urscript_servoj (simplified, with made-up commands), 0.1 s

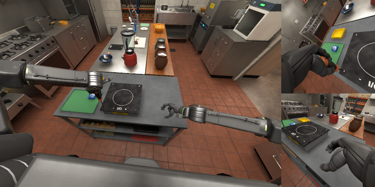R joints 68 63 -106 122 27 -24 89, 418 -117 173, -13 51 -85, 97 25 1, 44, tips 12 11 104, 20 67 105, 5 68 105, -8 34 55, -18 33 50. L joints 112 55 -135 120 56 -81 129, 471 311 251, -1 -2 -100, -55 -83 2, 23, tips 12 -19 104, 19 -53 105, 5 -57 105, -9 -36 47, -18 -35 43. Torso joints 918. Base. Head 6 52. Camera 128 7 721, 62 6 -78, 10 -99 0
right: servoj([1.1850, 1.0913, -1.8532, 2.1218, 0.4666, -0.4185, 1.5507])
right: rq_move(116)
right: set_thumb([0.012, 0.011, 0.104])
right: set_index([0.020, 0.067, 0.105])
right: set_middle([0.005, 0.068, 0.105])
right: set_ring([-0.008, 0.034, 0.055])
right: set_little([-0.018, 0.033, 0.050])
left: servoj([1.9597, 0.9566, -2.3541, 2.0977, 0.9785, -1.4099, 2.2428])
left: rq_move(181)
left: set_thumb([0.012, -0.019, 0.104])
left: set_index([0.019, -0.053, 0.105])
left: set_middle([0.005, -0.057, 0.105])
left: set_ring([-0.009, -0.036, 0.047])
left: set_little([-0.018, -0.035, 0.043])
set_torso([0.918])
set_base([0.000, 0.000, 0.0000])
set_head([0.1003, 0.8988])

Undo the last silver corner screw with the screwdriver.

right: servoj([1.1869, 1.0924, -1.8526, 2.1265, 0.4671, -0.4223, 1.5513])
right: rq_move(115)
right: set_index([0.020, 0.068, 0.105])
right: set_middle([0.005, 0.067, 0.105])
left: servoj([2.0147, 0.8597, -2.4354, 2.0453, 1.0976, -1.4240, 2.4033])
left: rq_move(228)
left: set_thumb([0.013, -0.038, 0.099])
left: set_index([0.019, -0.048, 0.104])
left: set_middle([0.005, -0.045, 0.101])
left: set_ring([-0.009, -0.035, 0.047])
set_torso([0.917])
set_base([0.000, 0.000, 0.0001])
